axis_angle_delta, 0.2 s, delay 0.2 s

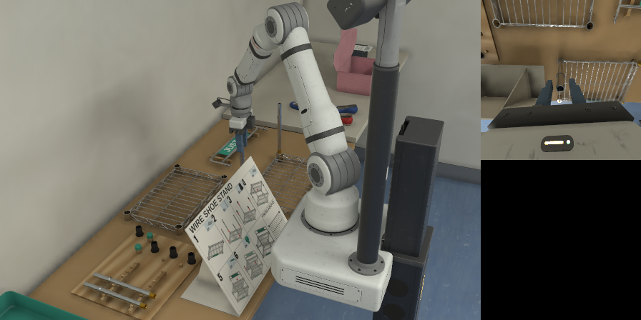R 457 -278 245, 1 0 -100, 10 -100 0, 32. Base. Camera -275 1255 1196, 37 -77 -51, -91 -42 -3

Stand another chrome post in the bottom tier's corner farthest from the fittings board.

position: 0.9 4.1 6.7; rotation: 0.11 0.05 0.99 12.5
